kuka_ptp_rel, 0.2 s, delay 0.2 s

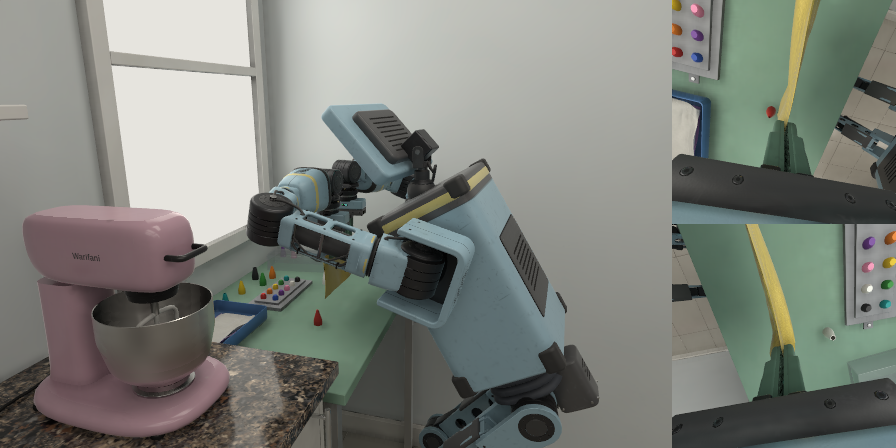R joints 130 47 -77 119 106 -104 -23, 423 -200 197, 0 0 -100, 99 12 0, 2. L joints 136 13 -84 105 108 -95 10, 397 -10 196, 0 -1 -100, -99 -11 0, 3. Torso joints 361. Base. Camera -191 1183 609, 42 -88 -24, -91 -42 -3

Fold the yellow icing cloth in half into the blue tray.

R: PTP_REL {A1 0.02, A2 -0.10, A3 -0.01, A4 -0.03, A5 0.00, A6 -0.01, A7 0.06}
R: GRIP(0.0)
L: PTP_REL {A1 -0.01, A2 0.10, A3 0.01, A4 0.07, A5 0.00, A6 0.01, A7 -0.02}
L: GRIP(5.1)
SET_base({forward 12.9, left -28.7, turn_left 5.17})
